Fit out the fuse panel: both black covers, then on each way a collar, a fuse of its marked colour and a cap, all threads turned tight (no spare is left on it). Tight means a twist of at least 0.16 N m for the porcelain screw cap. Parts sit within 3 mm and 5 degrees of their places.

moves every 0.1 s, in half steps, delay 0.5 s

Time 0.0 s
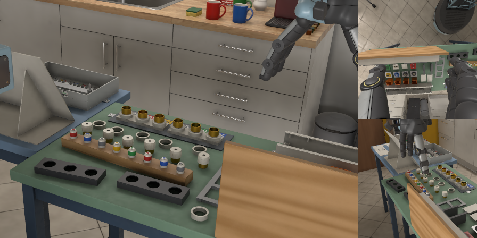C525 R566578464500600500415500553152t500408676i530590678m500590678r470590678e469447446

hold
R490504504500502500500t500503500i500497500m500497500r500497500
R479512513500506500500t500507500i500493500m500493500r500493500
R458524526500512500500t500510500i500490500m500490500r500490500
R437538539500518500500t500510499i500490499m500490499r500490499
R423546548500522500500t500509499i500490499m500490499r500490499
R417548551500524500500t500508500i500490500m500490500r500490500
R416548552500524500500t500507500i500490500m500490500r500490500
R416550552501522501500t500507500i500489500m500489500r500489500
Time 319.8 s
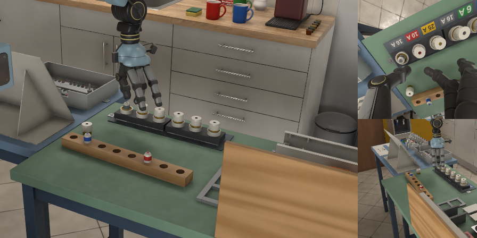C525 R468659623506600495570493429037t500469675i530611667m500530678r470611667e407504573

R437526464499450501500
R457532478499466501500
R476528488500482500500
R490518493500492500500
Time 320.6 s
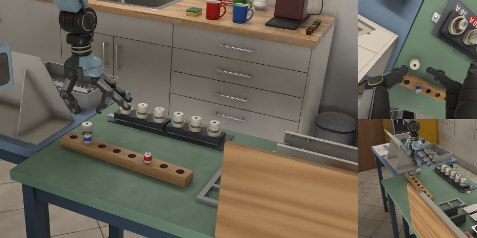C525 R439665608508600500600492501044t500465676i530624657m500533678r470625657e403491568

hold
hold
R503512497
R503524494
R501530496
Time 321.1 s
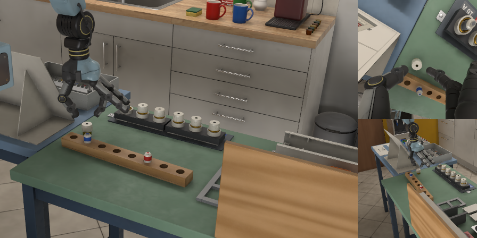C525 R438666608508600500600492503044t500465676i530624657m500533678r470625657e403491568

R500528497
R500524497
R501522499
R500520500
R500518500t500501500m500499500
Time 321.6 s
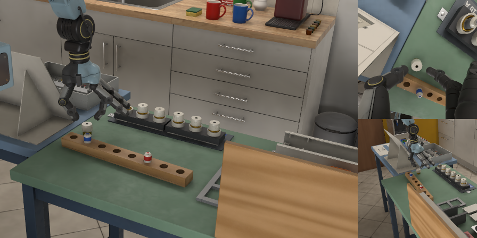C525 R438670607508600500600492503044t500465676i530624657m500533678r470625657e404495570

R500510500500500500500t500505500m500495500
Rt500508500m500492500
Rt500511500m500490500
Rt500501500m500498500
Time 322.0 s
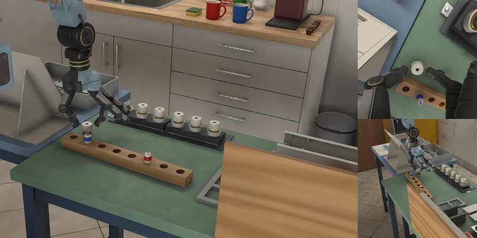C525 R438675607508600500600492503044t500465676i530624657m500533678r470625657e405499571

Rt500504499i500498502m500492498r500498502
Rt500508497i500494505m500485495r500494505
R501498499t500511496i500491508m500483494r500491508
R500484500t500512496i500492507m500483494r500492507
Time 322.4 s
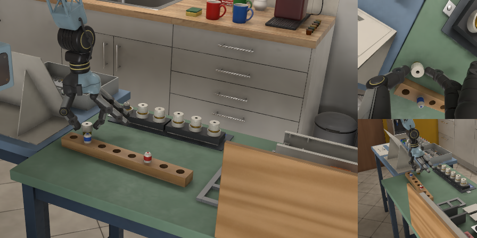C525 R438676607508600500600492503031t500472676i530624657m500526678r470625657e405500571

R500464500i500492506m500484495r500492506
R500434500i500492505r500492506
R500412500r500494504
R500398500
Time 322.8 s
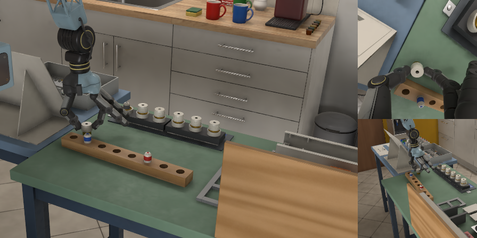C525 R438676607508600500600492503029t500472675i530619662m500524677r470619662e405500571

R501394501499498501500
R511396511499482501500i500504497r500497502
R523404522500464500500
R537428536499442499500
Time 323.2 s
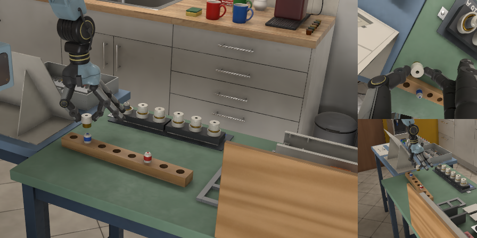C525 R438664607508600500600492503028t500473675i530605672m500524677r470609670e403490567

R547456549497424500500
R553480554497416500500
R556496554500414500500
R555510553501414501500
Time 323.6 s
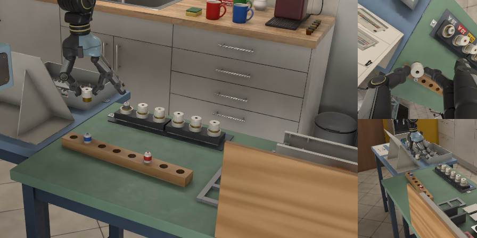C525 R441642609508600502599492515028t500473675i530602674m500524677r470606671e402473559

R553522554501414501500
R553540554501416501500
R552558553501420501500
R544572543501432501500
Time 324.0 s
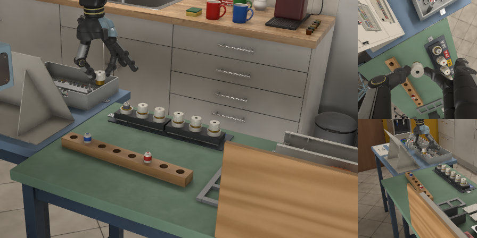C525 R451637620506600505573492567028t500473675i530602674m500524677r470605672e417473555

R534574533503446500500
R520560522503464500500
R512542514501478499500
R506524508501488499500
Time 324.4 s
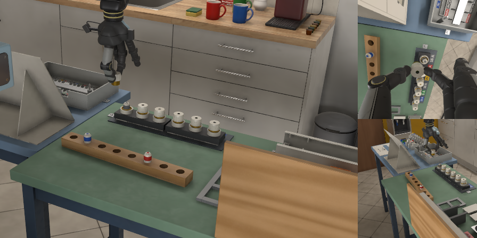C525 R463646632501600507515493599028t500473675i530602674m500524677r470605672e437486556

R503512503
hold
R499500499
hold
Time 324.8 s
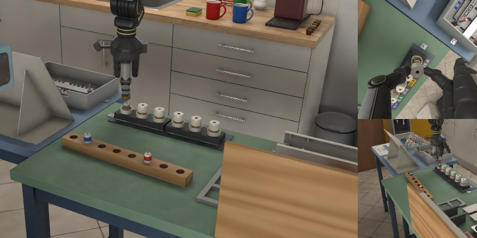C525 R467657637499600507491493599028t500473675i530602674m500524677r470605672e447501558

hold
hold
hold
R500502500
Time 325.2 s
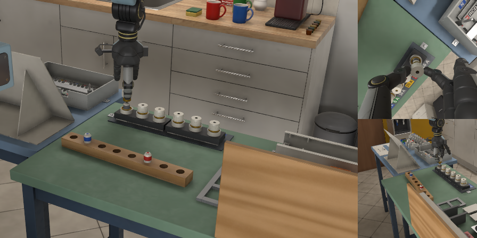C525 R468658637499600508489492599028t500473675i530602674m500524677r470605672e447503558

R500506500
R500510500500500503500
R501512499
R501512499500500500500
R500510500
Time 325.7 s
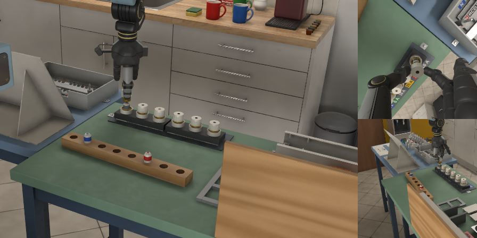C525 R468658637499600508489492599028t500473675i530602674m500524677r470605672e447503558

R499508501
R500510500
R500510500
R500510500
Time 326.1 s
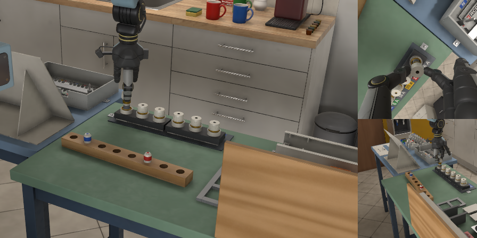C525 R468661637499600508489492599028t500473675i530602674m500524677r470605672e448505558

R500510500
R501510499
R501510499
R499510499
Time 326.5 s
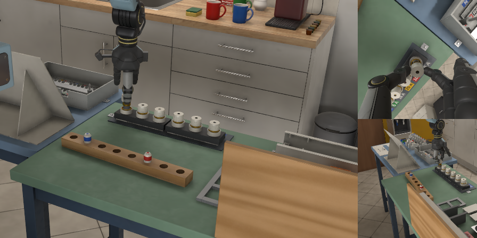C525 R468663637499600507489492599028t500473675i530602674m500524677r470605672e448506559

R499512499
R500510500
R500500500
hold
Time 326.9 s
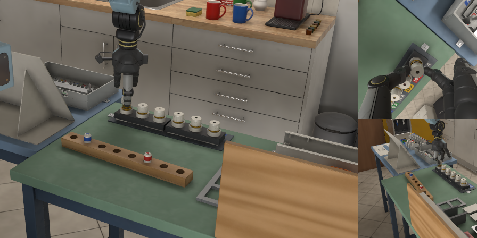C525 R468665637499600508489492599028t500473675i530602674m500524677r470605672e448508559

hold
hold
hold
hold
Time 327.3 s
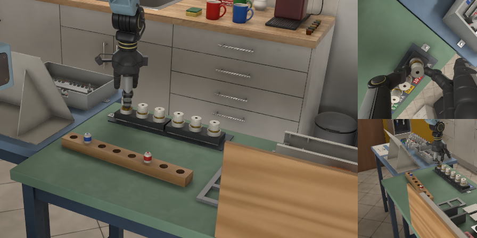C525 R468666637499600508489492599028t500473675i530602674m500524677r470605672e448509560

R500500500500534500500
R500500500500566500500
R499500501500582500500
R500500503500576500500
R500496503500548500500
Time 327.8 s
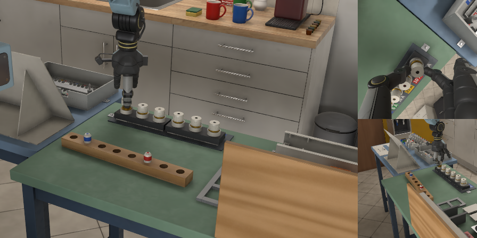C525 R468666637499600508489492599028t500473675i530602674m500524678r470605672e448509559

R500492503500518500500
R501492501
hold
hold
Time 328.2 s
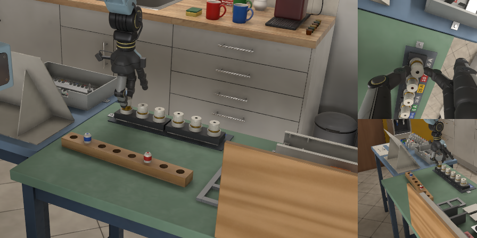C525 R468666637502600507540493591028t500473675i530602674m500524678r470605672e439507564

R500496500500526500500
R500496500500556500500
R499496501500582500500
R500496503500596500500
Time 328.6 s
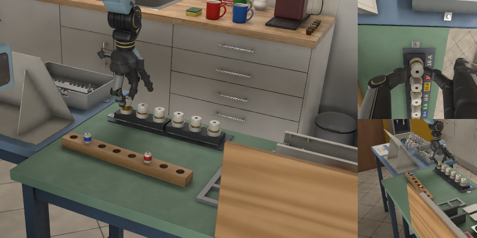C525 R468666637503600507547493588028t500472675i530602674m500524678r470605672e437507564

R501496504501600499500
R501496504501600499500
R503496503500600500500
R504496504500600500500
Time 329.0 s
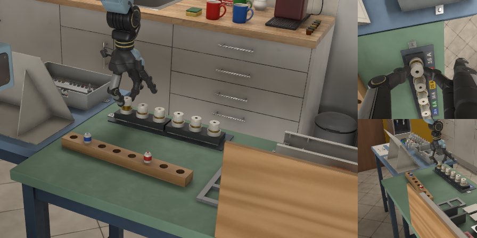C525 R468666637505600505580493559028t500472675i530602674m500524678r470605672e431507567

R504496504500600500500
R504496504501600499500
R504496501501600499500
R506496500500598500500
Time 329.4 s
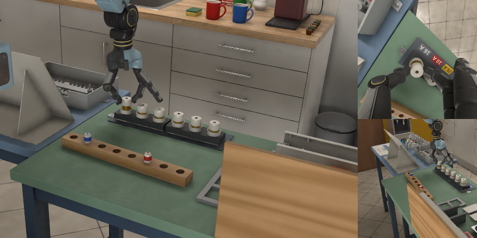C525 R468666637507600501600493500028t500472675i530602674m500523678r470605672e419511572

R506496500500596500500
R506498500500596500500
R506496500500598500500t500510497i500506497m500486495r500501499
R504498499500588500500t500504499i500502499m500494498r500501500
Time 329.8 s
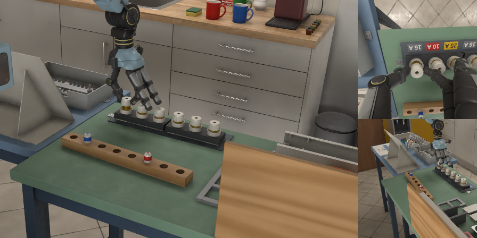C525 R468666637505600496568493427028t500473675i530602674m500524678r470605672e410517575

R506498497500574500500t500499500i500499500m500499500
R504496499500546500500t500498500m500499500
R503498497500520500500t500498500i500498501m500499499r500499501
Rt500498500m500500499
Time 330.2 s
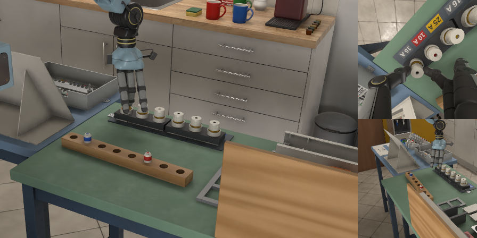C525 R468666637501600493504493400028t500474675i530604673m500525678r470605672e406522577

Rt500497500i500505498m500502499r500503498
Rt500496500m500504499r500503498
Rt500498500i500502499m500504500
R499500499499498501500t500498500i500508495r500505496
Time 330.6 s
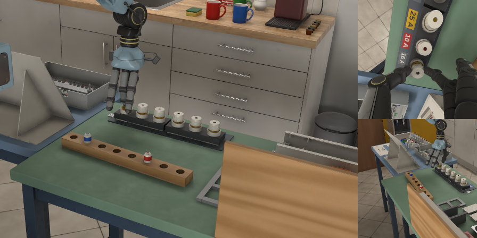C525 R469666637499600493476493403031t500472675i530602674m500526679r470606672e405524577

R494498500499476501500i500512491r500513490
R490496502499448501500i500509493r500512491
R490492502499424501500i500513490
R493490502500410500500i500512490r500506495
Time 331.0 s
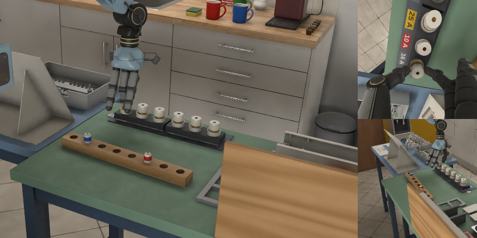C525 R469665637499600493476493403037t500469675i530606672m500529678r470606671e405524577

R497490500500404500500i500510492r500505496
R497494497499402499500i500508493r500505496
R499498499499402499500i500505496
R500500497500402500500i500503497r500505496
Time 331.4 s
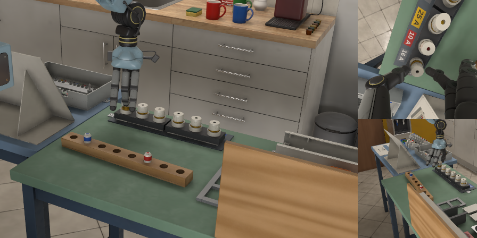C525 R467665637501600492509492401039t500468675i530613667m500531678r470614666e406522577

R500500497500402500500r500505496
R501498499500402500500r500505496
R499500499500402500500r500505495
R501498499500402500500r500504496
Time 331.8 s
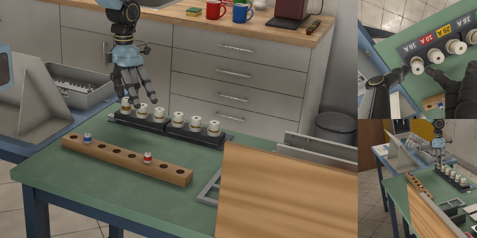C525 R467664637507600495578491438039t500468675i530624658m500531678r470617664e409516575

R501500496500400500500r500504496
R503498497500400500500r500503497
R501500496499400501500
R501500499499398501500
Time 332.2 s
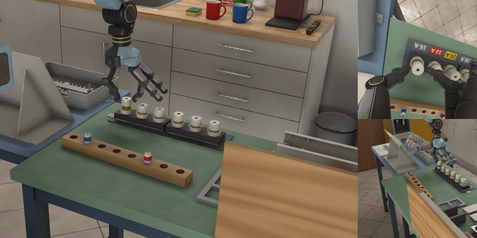C525 R467664637508600500600492496039t500468675i530624657m500531678r470621660e416510572

R501500499499398501500r500503497
R501500499501398501500r500503497
R501500499501400501500r500503497
R504500499499400501500r500506494
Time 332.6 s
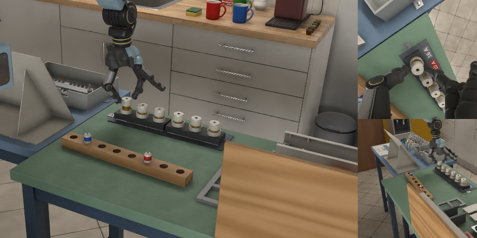C525 R467664637507600505576492564039t500468675i530624657m500531678r470620661e428506567

R503500500499402501500
R503500500500402500500
R503500500501404501500
R501500501500404503500
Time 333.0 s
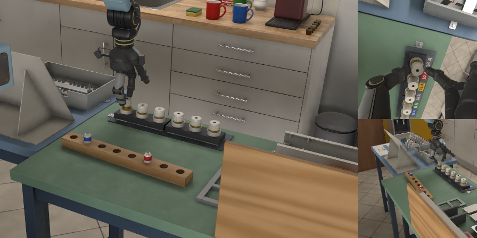C525 R467664637501600508512492599039t500468675i530625657m500531678r470618663e443505561

R501500501499404501500
R500502503500406500500
R499502501500406500500
R500502500500406500500
